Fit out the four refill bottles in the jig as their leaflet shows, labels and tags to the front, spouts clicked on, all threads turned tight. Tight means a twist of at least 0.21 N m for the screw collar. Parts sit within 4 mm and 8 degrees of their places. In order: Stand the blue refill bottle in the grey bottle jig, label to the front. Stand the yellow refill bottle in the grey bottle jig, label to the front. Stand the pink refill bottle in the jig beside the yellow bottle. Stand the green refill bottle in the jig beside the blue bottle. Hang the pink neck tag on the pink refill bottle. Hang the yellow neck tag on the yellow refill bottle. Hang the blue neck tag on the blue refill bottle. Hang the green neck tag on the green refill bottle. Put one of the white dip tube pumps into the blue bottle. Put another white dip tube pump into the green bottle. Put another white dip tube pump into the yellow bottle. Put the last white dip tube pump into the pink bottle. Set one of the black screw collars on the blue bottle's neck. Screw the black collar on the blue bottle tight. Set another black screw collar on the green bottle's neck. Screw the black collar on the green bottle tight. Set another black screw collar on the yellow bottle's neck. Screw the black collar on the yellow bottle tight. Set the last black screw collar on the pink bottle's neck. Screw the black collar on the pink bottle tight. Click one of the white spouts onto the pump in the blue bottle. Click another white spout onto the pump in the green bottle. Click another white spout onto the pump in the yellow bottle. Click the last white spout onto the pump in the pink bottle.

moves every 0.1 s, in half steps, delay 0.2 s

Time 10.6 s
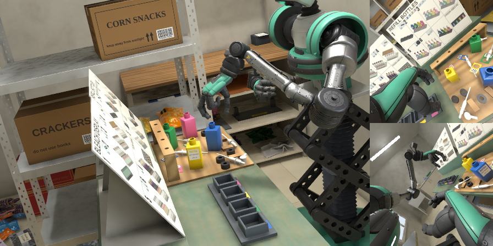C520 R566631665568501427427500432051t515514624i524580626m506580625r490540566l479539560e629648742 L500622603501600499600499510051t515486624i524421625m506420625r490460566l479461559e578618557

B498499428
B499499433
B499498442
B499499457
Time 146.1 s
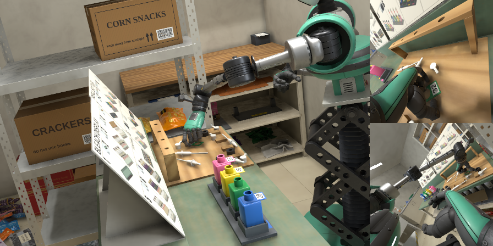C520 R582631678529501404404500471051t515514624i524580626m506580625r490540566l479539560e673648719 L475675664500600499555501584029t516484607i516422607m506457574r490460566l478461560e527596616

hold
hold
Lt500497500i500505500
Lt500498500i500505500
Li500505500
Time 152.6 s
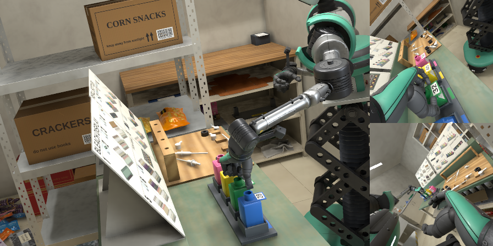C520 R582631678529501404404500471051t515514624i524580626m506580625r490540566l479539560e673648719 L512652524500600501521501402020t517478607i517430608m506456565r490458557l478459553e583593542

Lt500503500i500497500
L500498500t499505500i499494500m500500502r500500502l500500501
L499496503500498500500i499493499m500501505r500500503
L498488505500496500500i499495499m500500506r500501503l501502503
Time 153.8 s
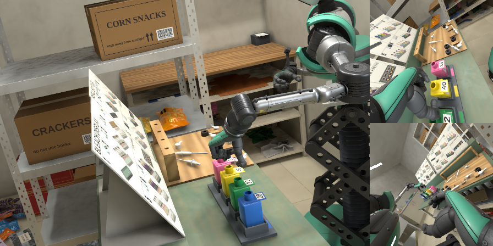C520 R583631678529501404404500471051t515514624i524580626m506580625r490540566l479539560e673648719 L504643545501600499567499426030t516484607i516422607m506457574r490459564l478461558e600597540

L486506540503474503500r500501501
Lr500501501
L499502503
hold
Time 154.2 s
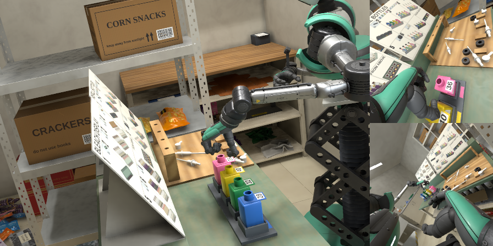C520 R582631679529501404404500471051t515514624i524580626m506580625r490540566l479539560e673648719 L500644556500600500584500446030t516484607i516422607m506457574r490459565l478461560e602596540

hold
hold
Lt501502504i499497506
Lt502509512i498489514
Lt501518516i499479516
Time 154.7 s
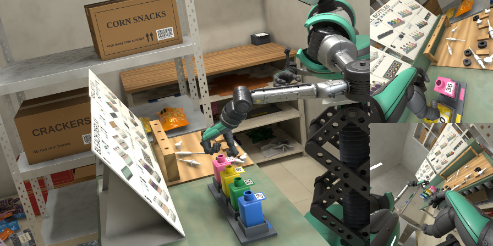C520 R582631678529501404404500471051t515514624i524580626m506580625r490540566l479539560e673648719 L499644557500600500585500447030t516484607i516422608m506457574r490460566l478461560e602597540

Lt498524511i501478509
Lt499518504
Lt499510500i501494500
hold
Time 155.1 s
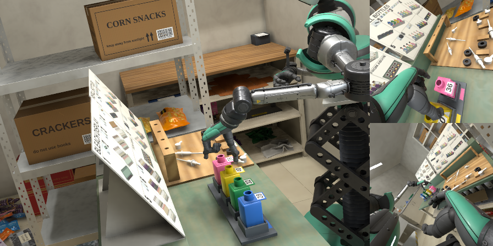C520 R582631678529501404404500471051t515514624i524580626m506580625r490540566l479539560e673648719 L499644557500600500585500447063t516506624i515397624m506457574r490460566l478461560e602597540

Lt499502500
L499498503t500493501i500503501
L496490510501492497500t500488501i500507501
L491480521503482497500t500486501i500511501
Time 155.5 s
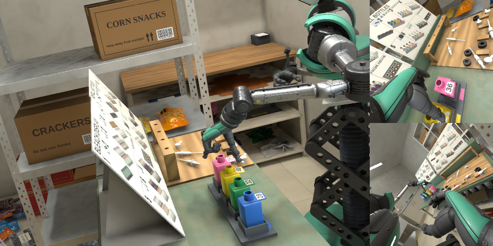C520 R582631678529501404404500471051t515514624i524580626m506580625r490540566l479539560e673648719 L499644557500600500585500447070t515511623i515396624m506457574r490460566l478461560e602597540

L481472544509468496500t500490501i500510500
L473468567513456495500e482492498
L463478590519442495500t500497498i500507499
L459492602522432496500t500492499i500511500
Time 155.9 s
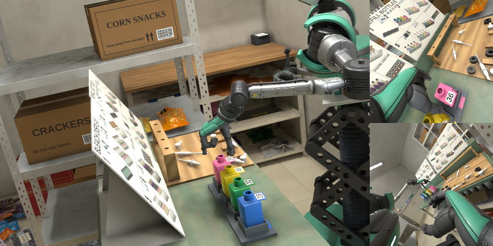C520 R582631678529501404404500471051t515514624i524580626m506580625r490540566l479539560e673648719 L497640563502600504592500461049t515497626i515409626m506457574r490460566l478461560e601595540

L456520608525428499500t500490500i500512500
L460544606524428501500t500489500i500512500
L465566598525430503500t500489500i500505500
L468576588522432506500i500505500
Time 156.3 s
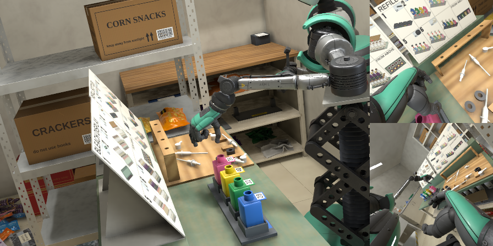C520 R582631678529501404404500471051t515514624i524580626m506580625r490540566l479539560e673648719 L487642586498598521599500513033t515487625i515422626m506457574r490460566l478461560e589591540

L471578578521438509500t500500499i500504500l501500499
L476572570517444510500t500502500i500501500l501500500
L483556554514456507500t500501500i500501500
L489538537509468505500t500494500i500505499m500500499r500500499l500499499
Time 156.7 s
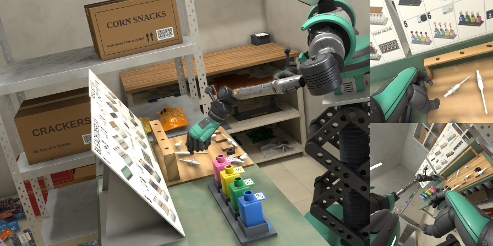C520 R582631678529501404404500471051t515514624i524580626m506580625r490540566l479539560e673648719 L481655600483594529587501549024t515481624i516427626m506457574r490460566l479461560e576588543

L495520519505482502500t500496500i500501500m500500501r500499500l500499500
Lt500497500i500503500m500499500
Li499498500m500500501r500500501
hold
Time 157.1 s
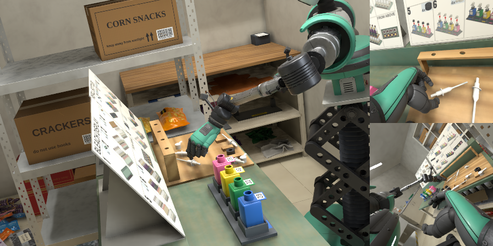C520 R582631679529501404404500471051t515514624i524580626m506580625r490540566l479539560e673648719 L478662607474592530576501565020t516478624i516429625m506457574r490460566l479461559e562587549

L500500500
L497506503t500496500i500504500
L492524507498500501500t499495500
L489536511
L488538513t500496500i500504500
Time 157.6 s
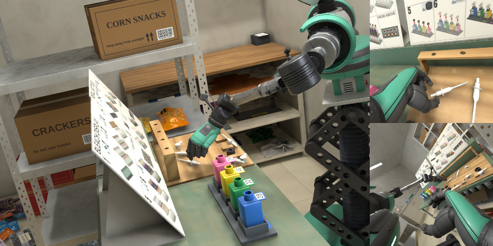C520 R582631678529501404404500471051t515514624i524580626m506580625r490540566l479539560e673648719 L478663608474592530576501565018t516477624i515430625m506457574r490460566l479460560e560587550

L491528510t500496500i500504500
L496514506t500496500i500504500
Lt500496500i500505500
Lt500496500i500505500
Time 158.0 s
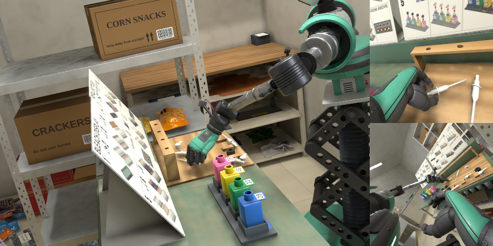C520 R582631679529501404404500471051t515514624i524580626m506580625r490540566l479539560e673648719 L475669610473592529576501565012t515472624i515434625m506457574r490460566l479460560e556588553

Lt500496500i500505500
Lt500496500i500505500
Lt500496500i501505500
Lt500499500i500501500
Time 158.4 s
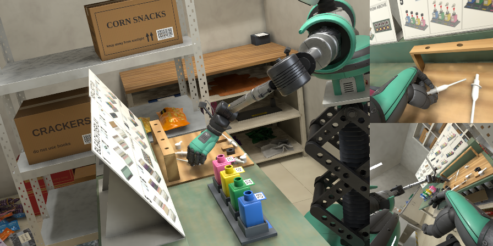C520 R582631678529501404404500471051t515514624i524580626m506580625r490540566l479539560e673648719 L475670610473592529576501565003t515467624i516440626m506457574r490460566l479460560e556588554

Lt500494498i501506498m500500499r500500499l500500499
Lt501488495i502512495m500500497r500500497l500500497
Lt502483493i503517493
Lt502484494m500500497r500500497l501500497
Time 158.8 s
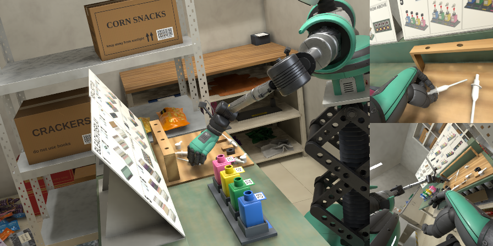C520 R582631678529501404404500471051t515514624i524580626m506580625r490540566l479539560e673648719 L475670610473592529576501565002t515466625i516441626m506457574r490460566l479460560e556588553

L500494500m500500497r500500497l501499498
L500488500t502484495m500500497l501499498
L500474496m500500497r500500497l500500498
L503462490497500497500m500500497l500500498
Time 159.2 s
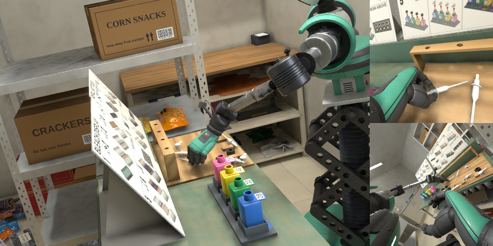C520 R582631678529501404404500471051t515514624i524580626m506580625r490540566l479539560e673648719 L475669610473592529576501565000t515465624i516443625m506456570r490460562l479460556e556588553

L508444476491500493500m500500497r500499497l500500498
L512432461485500489500
L517420444478498483500m500500497r500499497l500499498
L521414427472498479500
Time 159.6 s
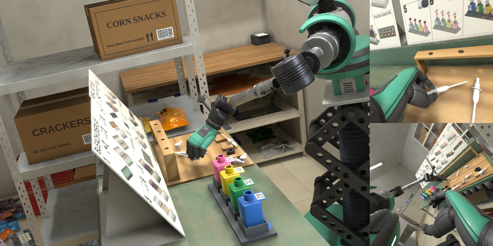C520 R582631679529501404404500471051t515514624i524580626m506580625r490540566l479539560e673648719 L477661606476594525576501565000t515465624i516443625m506456566r490459559l479460553e562587550

L523410418468500474500
L524410413467500472500m500499498r500499499l500499499
L524410413466500473500
L524412413466498475500
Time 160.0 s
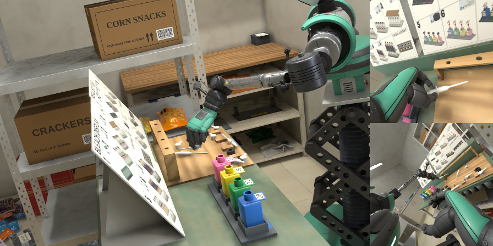C520 R582631678529501404404500471051t515514624i524580626m506580625r490540566l479539560e673648719 L481646593489599510575502566000t515465624i516443625m506456564r490459557l478459552e568586546

L526412412466498473500
L526412412466498473500
L525418411466498473500
L525426406466498473500
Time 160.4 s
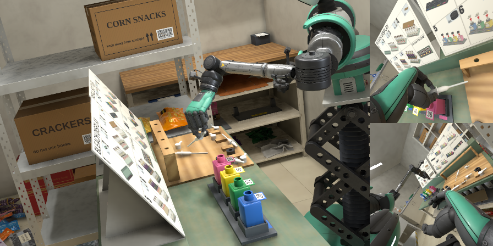C520 R582631678529501404404500471051t515514624i524580626m506580625r490540566l479539560e673648719 L488626573510598486575502566001t515465624i516443625m506455563r490458556l478458551e571585545

L529444400467498472500
L531460393466498473500
Re499500498 L534480385466498473500t503484494i502515494r499499499e524516490
L535494381466500473500
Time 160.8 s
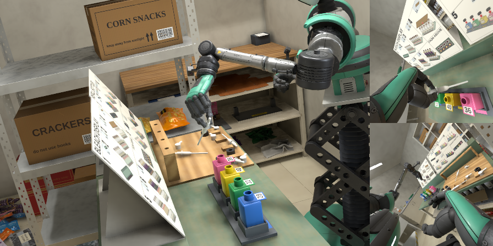C520 R582631679529501404404500471051t515514624i524580626m506580625r490540566l479539560e673648719 L495612554528590466575502566001t515465624i516443625m506455563r490458556l478458551e573585544

L536502378466500475500
L538504378466498473500
L537506382466498475500
L535508387469500476500
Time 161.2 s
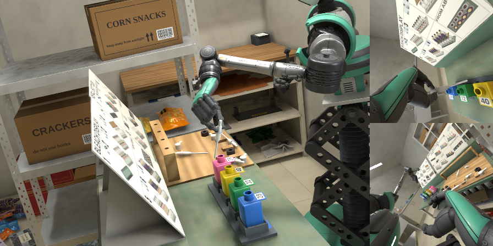C520 R582631678529501404404500471051t515514624i524580626m506580625r490540566l479539560e673648719 L503611529544573448575502566001t515465624i516443625m506455563r489457556l478458551e580588542

L529512405472500479500
L522516425478500483500e521506498
L514518454486500491500e513510499
L508516476e508508499
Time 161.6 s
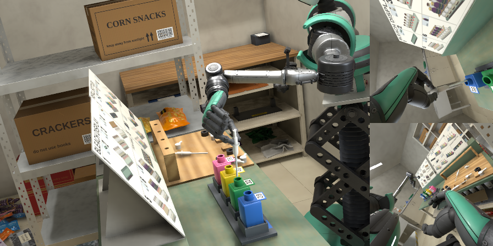C520 R582631678529501404404500471051t515514624i524580626m506580625r490540566l479539560e673648719 L510612508555554436575502567001t515465624i516443625m506455563r489457556l478458551e586589541

L502508493497502499500e504500499
hold
hold
hold
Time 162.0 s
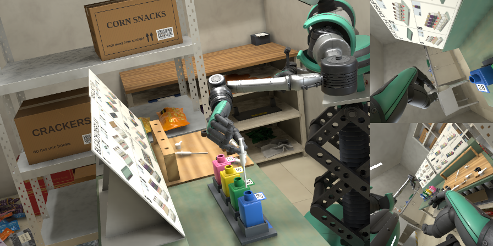C520 R582631678529501404404500471051t515514624i524580626m506580625r490540566l479539560e673648719 L512614503557549434575503566001t515465624i516443625m506455563r489457556l478458551e587590541

L500500500
hold
L500502500
L502508499
L502518499
L502532499502498499500
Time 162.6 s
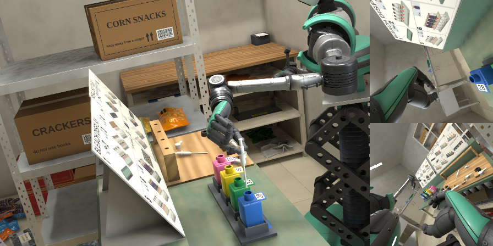C520 R582631678529501404404500471051t515514624i524580626m506580625r490540566l479539560e673648719 L512615503557549434575503566001t515465624i516443625m506455563r489457556l478458551e587590540

L500550500
L500566500
L500572500
L501570502
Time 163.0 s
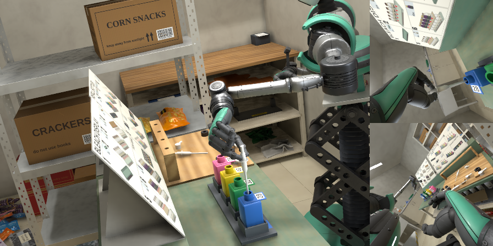C520 R582631678529501404404500471051t515514624i524580626m506580625r490540566l479539560e673648719 L512621503557549434574502567001t515465624i516443625m506455563r489457556l478458551e587590541

L501562502500500500500
L501552502
L500542500
L500534500
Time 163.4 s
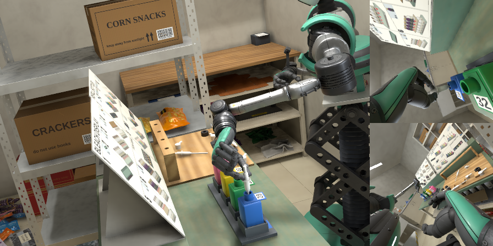C520 R582631678529501404404500471051t515514624i524580626m506580625r490540566l479539560e673648719 L512635503558548434574502567001t516465624i516443625m506455563r489457556l478458551e584589541

L500524500
L501514502
hold
hold
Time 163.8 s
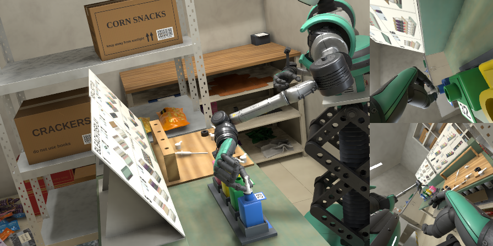C520 R582631678529501404404500471051t515514624i524580626m506580625r490540566l479539560e673648719 L512642503558548434574503567001t516465624i516443625m506455563r489457556l478458551e582589541

L500500500
hold
Lt502486495i502513495
Lt501494498i501505498
L500502500t500501500i500499500
Lt500501500i500499500
L500500500t501502500i500499500
L497496503t501502500i500498500
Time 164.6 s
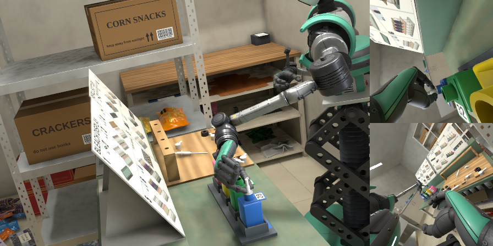C520 R582631679529501404404500471051t515514624i524580626m506580625r490540566l479539560e673648719 L512643503557548434574503567003t515467624i516441625m506455563r489457556l478458551e582589542

L494490507t500504500i499495500m500500501r500500501
L493474509t499510500i499489500m500500502r500501502l500500503
L494456507t499510500i499489500m500501507r500502506l500501504e511506500
L499440503m500501505r500501504l501503506
L503432497m500501507r500501506l501502503
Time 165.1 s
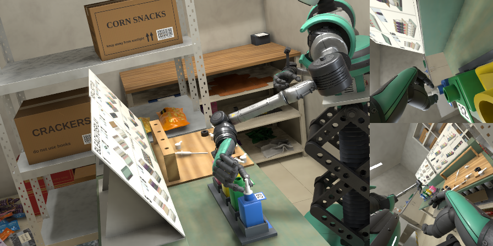C520 R582631678529501404404500471051t515514624i524580626m506580625r490540566l479539560e673648719 L511641504557549434575503567010t515471624i515436625m506455563r490458557l478458551e581589542

L508438493m500502504r500501505
L507452491m500501504l500500502
L506472493m500500502
Lr500500501
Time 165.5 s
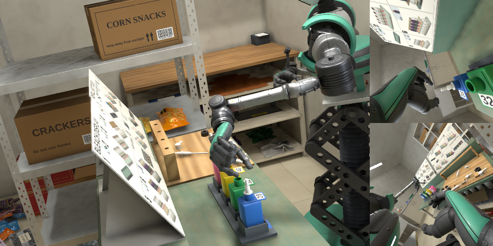C520 R582631678529501404404500471051t515514624i524580626m506580625r490540566l479539560e673648719 L511629504557549434575502567021t515478624i515428625m506457571r490460563l478460556e585590541

Lm500499501l501500501
Lm500499501
Ll501500501
B499501500
L500498500l500501501 B496507500
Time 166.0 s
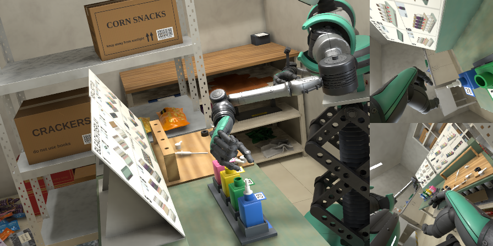C520 R582631678529501404404500471051t515514624i524580626m506580625r490540566l479539560e673648719 L512625503558549434574502567021t514478624i515428625m507457574r490460566l479460559e586590541

B490516500
L500502496500500500500 B485525501
B481530501
B480532501
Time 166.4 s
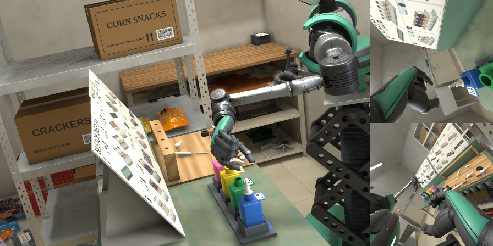C520 R584631673529500404404500471051t515514624i524580626m506580625r490540566l479539560e675648713 L513625497558548434574502567021t515478624i515428625m507457574r490460566l478461560e588590534

B482530500
B486524500
L498496505 B491515500
hold
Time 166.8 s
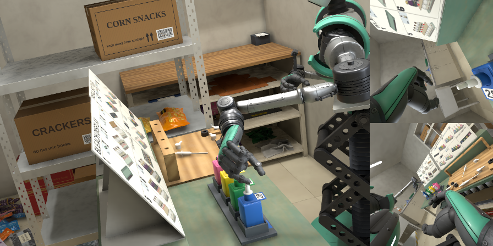C520 R587631659529501404404500471051t515514624i524580626m506580625r490540566l479539560e677648702 L517626483558549434574502567021t515478624i515428625m507457574r490460566l478461560e590590523

hold
hold
hold
hold
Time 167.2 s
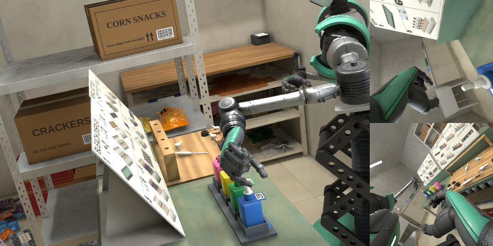C520 R587631657529501404404500471051t515514624i524580626m506580625r490540566l479539560e678648697 L517625481558548434574502567021t515478624i515428625m507457574r490460566l478461560e591590519

hold
B504494500
B511481500
B520468500
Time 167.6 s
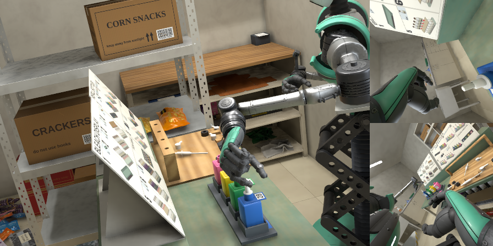C520 R587631657529501404404500471051t515514624i524580626m506580625r490540566l479539560e678648698 L517626481558549434574502567021t515478624i515428625m507457574r490460566l478461560e591590520

B525460499
B525460499
B520467499
B512481500
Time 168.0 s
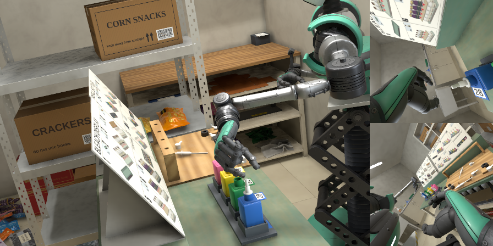C520 R584631672529500404404500471051t515514624i524580626m506580625r490540566l479539560e675648710 L513625496558548434574502567021t515478624i515428625m507457574r490460566l478461560e588590531

hold
hold
hold
hold
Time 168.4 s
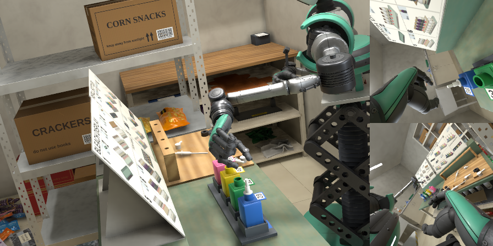C520 R582631679529501404404500471051t515514624i524580626m506580625r490540566l479539560e673648720 L512625503558549434574502567021t515478624i515428625m507457574r490460566l478461560e586590542

hold
hold
hold
hold
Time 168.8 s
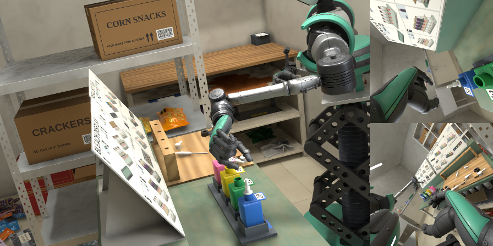C520 R582631680529500404404500471051t515514624i524580626m506580625r490540566l479539560e673648720 L512625504558548434574502567021t515478624i515428625m507457574r490460566l478461560e586590542

hold
hold
L495502515503498501500
L490506530506496504500
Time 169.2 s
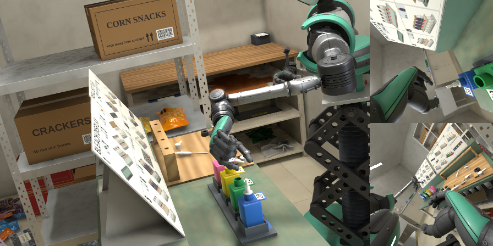C520 R582631679529501404404500471051t515514624i524580626m506580625r490540566l479539560e673648720 L512625504558548434574502567021t515478624i515428625m507457574r490460566l478461560e586590542

L480512553510492509500
L471518574514488514500
L461524597517484517500
L458526611521482520500
